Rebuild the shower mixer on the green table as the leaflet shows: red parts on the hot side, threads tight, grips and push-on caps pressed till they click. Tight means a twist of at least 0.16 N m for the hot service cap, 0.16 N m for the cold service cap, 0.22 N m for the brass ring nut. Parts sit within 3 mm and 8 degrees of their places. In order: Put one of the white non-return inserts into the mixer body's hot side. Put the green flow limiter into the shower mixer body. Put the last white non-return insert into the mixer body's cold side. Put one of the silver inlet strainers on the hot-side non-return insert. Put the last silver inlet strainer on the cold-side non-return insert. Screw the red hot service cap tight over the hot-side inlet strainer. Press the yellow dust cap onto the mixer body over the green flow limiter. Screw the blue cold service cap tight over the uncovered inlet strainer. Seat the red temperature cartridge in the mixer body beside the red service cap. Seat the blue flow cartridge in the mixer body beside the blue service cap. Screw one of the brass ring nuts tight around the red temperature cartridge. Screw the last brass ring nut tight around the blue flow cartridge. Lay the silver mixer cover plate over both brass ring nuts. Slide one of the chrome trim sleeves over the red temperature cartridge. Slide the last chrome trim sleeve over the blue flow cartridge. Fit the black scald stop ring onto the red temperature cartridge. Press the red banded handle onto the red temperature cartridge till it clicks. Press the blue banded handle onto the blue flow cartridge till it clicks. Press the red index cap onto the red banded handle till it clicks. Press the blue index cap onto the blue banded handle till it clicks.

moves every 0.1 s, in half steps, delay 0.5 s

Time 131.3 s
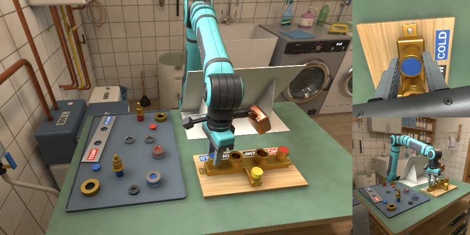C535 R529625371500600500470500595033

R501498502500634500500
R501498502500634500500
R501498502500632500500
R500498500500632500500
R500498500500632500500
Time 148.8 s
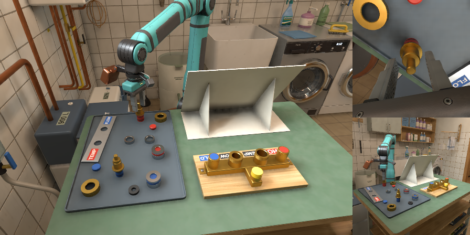C535 R461626443500600500452500412040

R501498502498500501473
hold
hold
R501498502500500500500
hold
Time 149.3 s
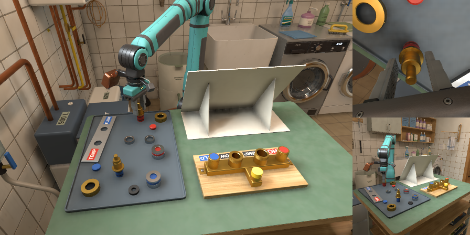C535 R461630443500600500452500412040

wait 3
R502474499
R506448494
R522422474
R538414450500496500500
R559430422500492500500
R570454406499490498500
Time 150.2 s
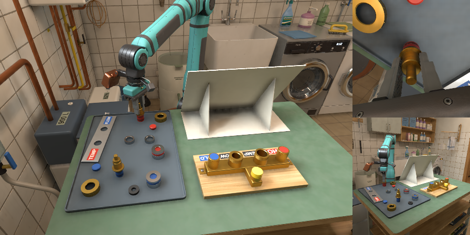C535 R461630443500600500452500412025

R580476398499488498500
R583484396499486498500
R589488398499486498500
R592488400499486498500
R597490404499486498500
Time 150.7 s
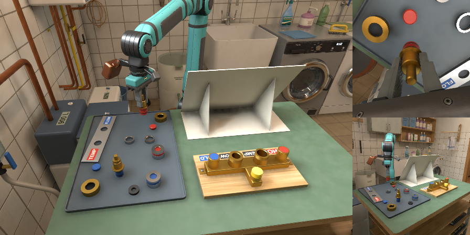C535 R468615433499600500455500411025

R599490408499486498500
R602490413499486498500
R607490417499486498500
R612490426499486498500
R618490432499486498500
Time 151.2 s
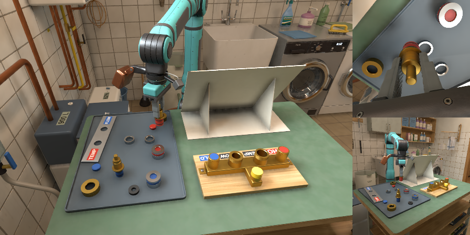C535 R486612411499600500464500407025

R623488440499486498500
R626488450499486498500
R629490460499486498500
R633490469499486498500
R635490473499486498500
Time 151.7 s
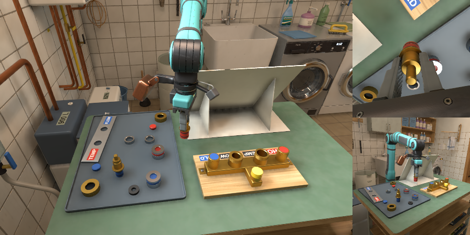C535 R509610392500600500474500403025

R635490477499486498500
R632492476500488500500
R627496480500490500500
R603506482
R574512487
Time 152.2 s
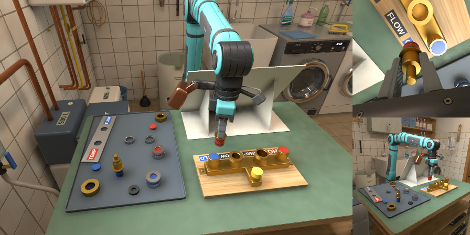C535 R534608382500600500483500401025

R538512494
hold
hold
hold
hold
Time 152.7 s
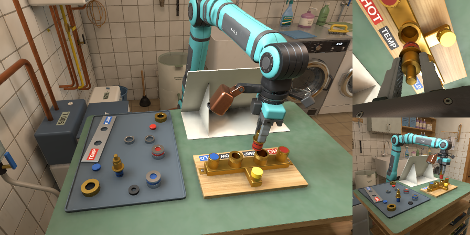C535 R564608377499600500492500400025

hold
R499504503
R499514503
R499528503
R498536501
R498538501499500498500
R499536503
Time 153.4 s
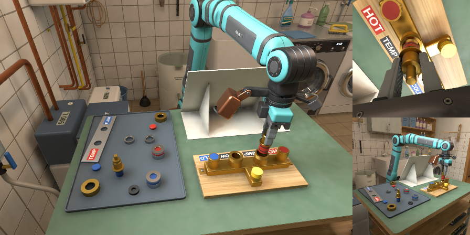C535 R567610376499600500492500400025

R499528503
R499518503
R498508501
R498502501
hold
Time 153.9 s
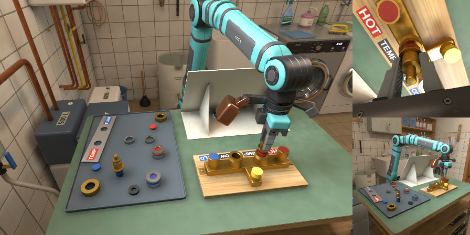C535 R567616376500600500492500400025

hold
R498498501500500500510
hold
hold
hold
hold
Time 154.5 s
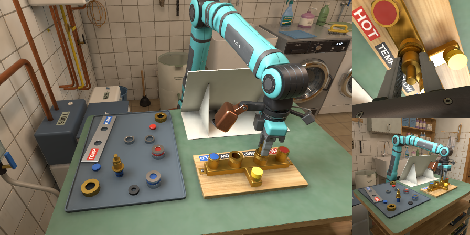C535 R567621376500600500492500400025

hold
R499472503
R494450501500500500505
R461434500
R421442495500498500500
R385462493500494500500
R369482493500492500500
R363498492500490500500
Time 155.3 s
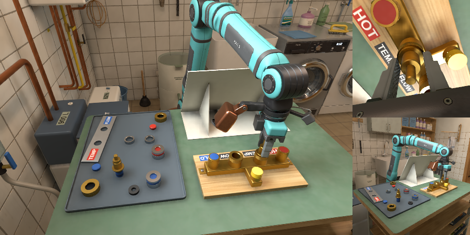C535 R567620376500600500492500400035

R362504493500490500500
R362506493500488500500
R362506493499488503500
R362504493499488503500
R362504493499490503500
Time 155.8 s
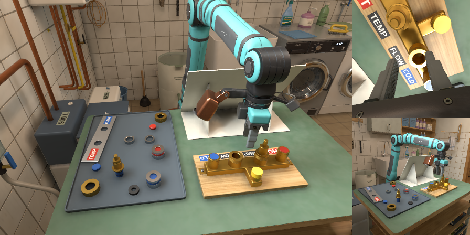C535 R550610375500600500494500400040

R362506493499490503500
R362506493499490503500
R363506492499488503500
R362506490500488500500
R362506490500488500500
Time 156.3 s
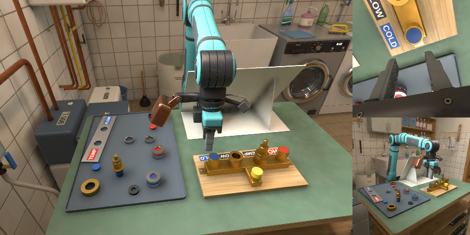C535 R523611373501600500502500400040

R362506493500490500500
R364506493499492503500
R369504493499492503500
R392504493
R418504494
